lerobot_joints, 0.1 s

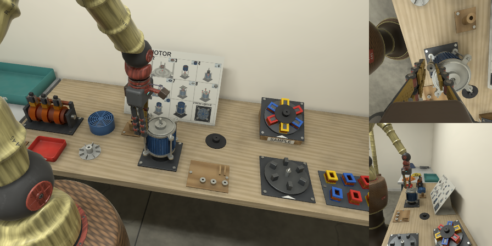R joints -7 -2 37 110 0 35 -95, 458 53 981, 0 0 -100, 98 21 0, 25. Torso joints 264. Base. Camera -72 -399 1614, 66 36 -66, 51 -86 4
{"j1.pos": -6.9, "j2.pos": -1.6, "j3.pos": 37.1, "j4.pos": 109.8, "j5.pos": 0.3, "j6.pos": 34.5, "j7.pos": -95.5, "grip.pos": 19, "t1.pos": 263.7, "forward.pos": 0.0, "left.pos": 0.0, "turn_left.pos": 0.0}

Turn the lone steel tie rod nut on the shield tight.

{"j1.pos": -6.9, "j2.pos": -1.8, "j3.pos": 37.2, "j4.pos": 110.0, "j5.pos": -0.2, "j6.pos": 34.1, "j7.pos": -124.5, "grip.pos": 19, "t1.pos": 263.7, "forward.pos": -0.1, "left.pos": 0.2, "turn_left.pos": 0.0}
